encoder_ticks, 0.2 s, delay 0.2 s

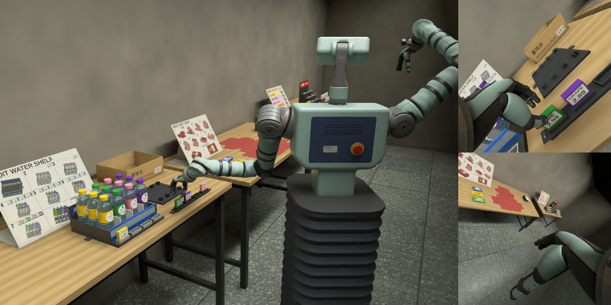R joints 7 130 22 86 152 -94 41, 383 -411 611, 0 0 -100, 100 0 0, 81, tips 13 -10 103, 18 89 104, 3 90 105. L joints 39 -1 107 111 21 -78 -27, 220 624 67, 8 15 -99, -49 -86 -17, 26, tips 12 -20 105, 18 -58 105, 3 -58 106. Torso joints 374. Base. Camera -1354 420 759, 95 -2 -30, -2 -100 0
2126,3527,2302,3027,3778,979,2518,81,13,-10,103,18,89,104,3,90,105,2489,2031,3269,3310,2285,1159,1744,26,12,-20,105,18,-58,105,3,-58,106,374,0,0,2048

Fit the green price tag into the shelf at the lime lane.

2126,3526,2302,3027,3778,979,2518,81,13,-10,103,18,89,104,3,90,105,2486,2030,3270,3308,2288,1165,1742,26,13,-19,105,18,-59,105,3,-58,106,374,0,0,2048
